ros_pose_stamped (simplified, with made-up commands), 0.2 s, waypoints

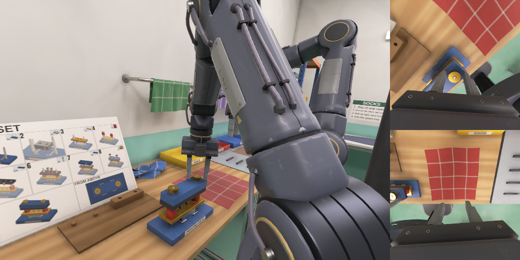R 368 -332 241, 0 1 -100, 0 -100 -1, 50. L 378 -81 136, -1 0 -100, -84 -55 1, 42. Base. Camera 87 443 406, 50 -84 -20, -84 -53 9
right_pose: {position: {x: 0.3685, y: -0.3318, z: 0.2407}, orientation: {x: -1.000, y: 0.001, z: -0.001, w: 0.003}}
right_gripper: {position: 0.0499}
left_pose: {position: {x: 0.3776, y: -0.0810, z: 0.1359}, orientation: {x: 0.880, y: -0.475, z: -0.005, w: 0.004}}
left_gripper: {position: 0.0424}
base: {forward: 0.0000, left: 0.0000, turn_left: 0.000}

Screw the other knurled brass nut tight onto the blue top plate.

right_pose: {position: {x: 0.3684, y: -0.3319, z: 0.2407}, orientation: {x: -1.000, y: 0.001, z: -0.001, w: 0.003}}
left_pose: {position: {x: 0.3780, y: -0.0811, z: 0.1352}, orientation: {x: 0.880, y: -0.474, z: -0.005, w: 0.004}}
left_gripper: {position: 0.0384}
